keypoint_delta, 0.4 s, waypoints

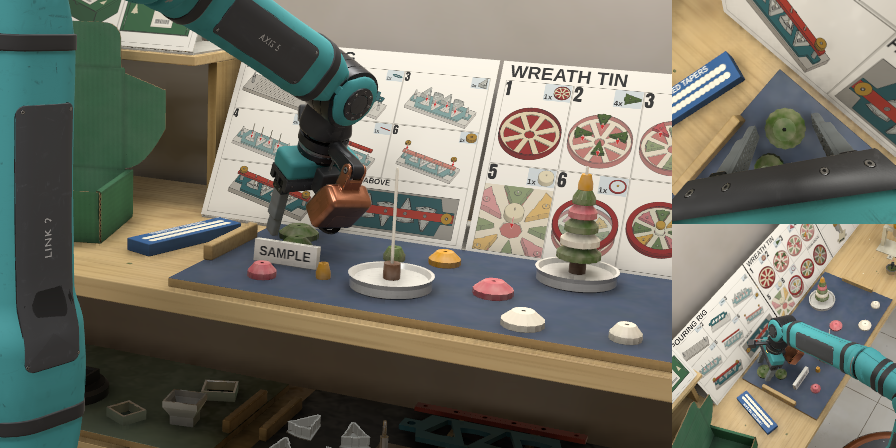R -36 397 1557, -21 92 34, 85 0 53, 74. Camera 432, 1 25 97, 100 -4 0

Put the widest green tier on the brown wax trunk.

R500505501500501497499501499
